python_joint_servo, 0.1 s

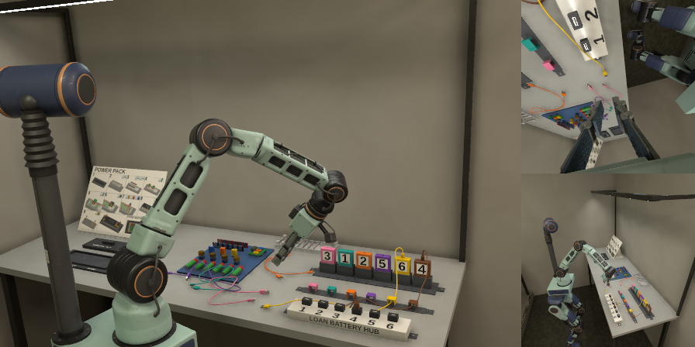R joints 8 34 -26 92 39 88 32, 469 -73 1029, -12 59 -80, -98 -21 -1, 23. Torso joints 359. Base. Camera -607 -933 1644, 74 63 -26, 64 -77 -6
arm.servo_j([0.145, 0.600, -0.449, 1.606, 0.685, 1.533, 0.552])
arm.gripper.move(0.023)
torso.move(0.359)
base.move(0.000, 0.000, 0.000)

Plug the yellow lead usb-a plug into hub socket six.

arm.servo_j([0.183, 0.692, -0.415, 1.626, 0.728, 1.483, 0.481])
